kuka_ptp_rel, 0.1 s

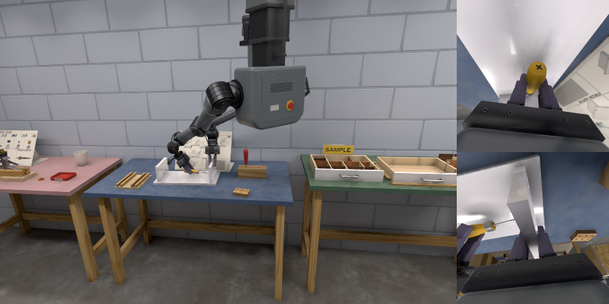R joints 70 -14 -113 30 -66 30 -3, 474 73 105, -34 26 -91, -62 -78 1, 22. L joints 51 -8 42 24 60 -77 150, 561 192 62, -13 -49 -86, 74 -62 25, 26. Torso joints 568. Base. Camera -987 847 748, 81 -50 -32, -54 -84 -4

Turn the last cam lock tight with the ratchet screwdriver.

R: GRIP(0.1)
L: PTP_REL {A1 -1.84, A2 -1.30, A3 4.57, A4 5.29, A5 -1.97, A6 -2.55, A7 -6.09}
L: GRIP(0.0)
